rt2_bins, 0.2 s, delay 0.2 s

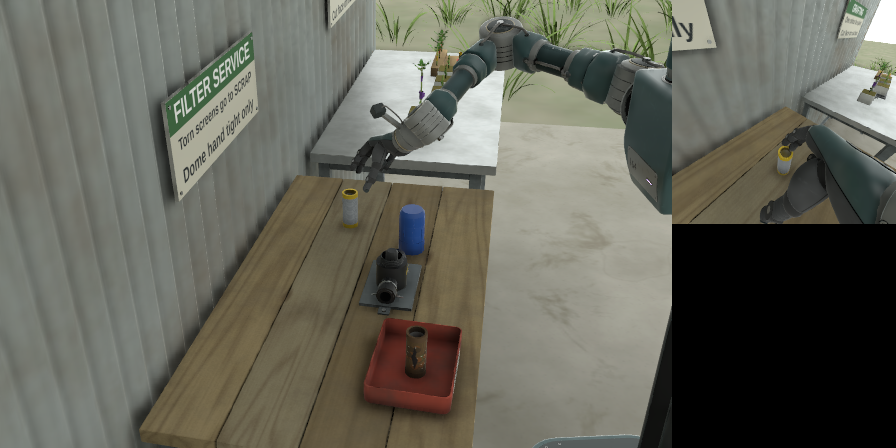R 605 -286 168, 51 9 -85, 16 -99 0, 88, tips 15 -5 125, 24 98 125, 6 98 125, -10 41 66, -22 39 60. Camera 699 1223 898, -2 -87 -49, -100 3 -2

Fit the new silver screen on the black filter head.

0 130 109 116 127 127 119 19 128 128 128 128 128 128 128 128 128 128 128 128 128 128 128
